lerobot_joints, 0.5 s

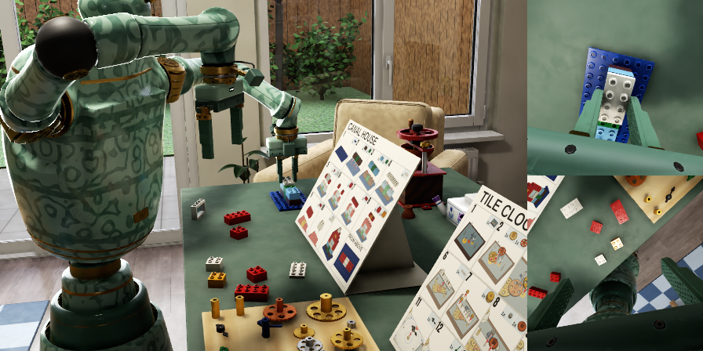R joints 131 32 -101 107 -99 107 -142, 450 -119 300, 0 0 -100, 0 -100 0, 110. L joints 79 95 -89 120 105 -85 -5, 346 461 62, -1 1 -100, 84 55 0, 31. Torso joints 254. Base. Camera 986 -1122 560, -40 88 -27, 92 40 -4
{"right_j1.pos": 130.9, "right_j2.pos": 32.4, "right_j3.pos": -100.8, "right_j4.pos": 107.2, "right_j5.pos": -98.8, "right_j6.pos": 107.1, "right_j7.pos": -142.1, "right_grip.pos": 100, "left_j1.pos": 78.9, "left_j2.pos": 94.6, "left_j3.pos": -89.1, "left_j4.pos": 119.9, "left_j5.pos": 104.7, "left_j6.pos": -84.7, "left_j7.pos": -5.1, "left_grip.pos": 28, "t1.pos": 253.9, "forward.pos": 0.0, "left.pos": 0.0, "turn_left.pos": 0.0}

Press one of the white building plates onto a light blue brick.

{"right_j1.pos": 130.9, "right_j2.pos": 32.1, "right_j3.pos": -100.8, "right_j4.pos": 106.8, "right_j5.pos": -98.8, "right_j6.pos": 107.1, "right_j7.pos": -142.2, "right_grip.pos": 100, "left_j1.pos": 77.8, "left_j2.pos": 93.8, "left_j3.pos": -90.0, "left_j4.pos": 118.8, "left_j5.pos": 103.0, "left_j6.pos": -82.5, "left_j7.pos": -5.9, "left_grip.pos": 0, "t1.pos": 253.6, "forward.pos": 0.2, "left.pos": -0.1, "turn_left.pos": 0.0}
